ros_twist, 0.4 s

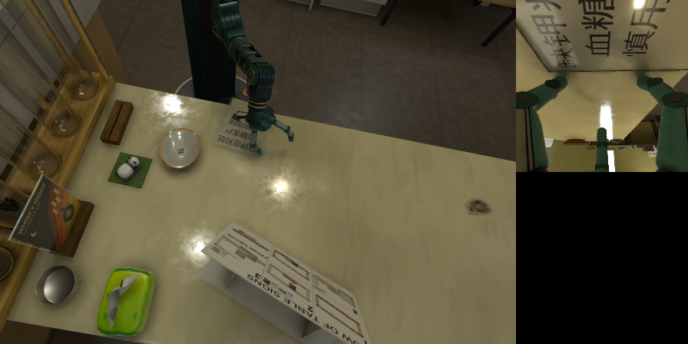R 539 128 785, 23 44 -87, -56 79 25, 116, tips 0 -66 152, 58 33 153, -57 33 152. Base. Camera 1019 -119 1673, -37 17 -91, 20 97 10

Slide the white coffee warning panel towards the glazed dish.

twist: {linear: {x: -0.025, y: -0.132, z: -0.005}, angular: {x: -0.01, y: -0.02, z: -0.46}}
gripper: {position: 0.116}
thumb: {thumb_x: 0.000, thumb_y: 0.000, thumb_z: 0.000}
index: {index_x: 0.000, index_y: 0.000, index_z: 0.000}
middle: {middle_x: 0.000, middle_y: 0.000, middle_z: 0.000}
cmd_vel: {linear: {x: 0.000, y: 0.000}, angular: {z: 0.000}}
